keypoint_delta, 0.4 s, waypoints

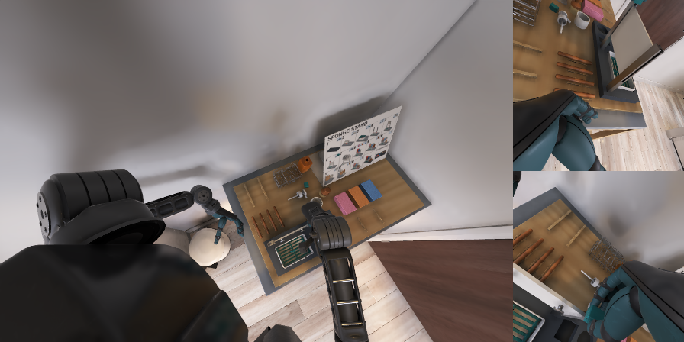R 210 661 75, 36 91 -20, -29 31 91, 15, tips 15 33 124, 23 63 125, 6 63 125, -10 43 55. L -113 773 24, 4 43 -90, -82 -50 -28, 96, tips 15 12 123, 21 -106 124, 4 -106 125, -13 -107 122. Base. Camera 887, 0 92 39, 100 0 0

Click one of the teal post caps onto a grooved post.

R511498486491508520498498494t504528488i498485494m499487494r500500500 L499501500501497500501498500m500500500 B500500500
